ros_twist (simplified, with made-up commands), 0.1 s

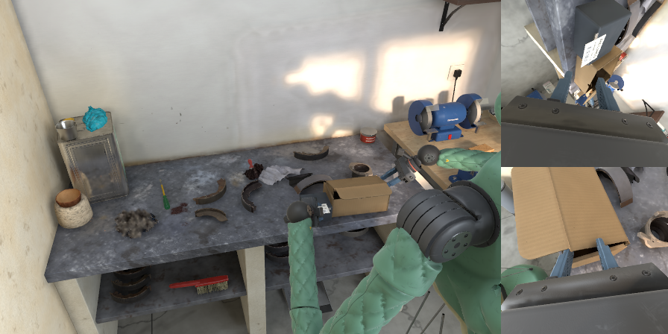R 715 -186 135, 35 65 -68, 92 -37 12, 43. L 656 174 131, 46 -68 -57, 64 -20 75, 44. Base. Camera -414 845 1209, 78 -28 -57, -36 -93 -4

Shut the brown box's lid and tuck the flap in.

right_twist: {linear: {x: 0.000, y: 0.000, z: 0.000}, angular: {x: 0.00, y: 0.00, z: 0.00}}
right_gripper: {position: 0.000}
left_twist: {linear: {x: 0.000, y: 0.019, z: 0.004}, angular: {x: -0.11, y: 0.29, z: 0.16}}
left_gripper: {position: 0.044}
cmd_vel: {linear: {x: 0.000, y: 0.000}, angular: {z: 0.00}}
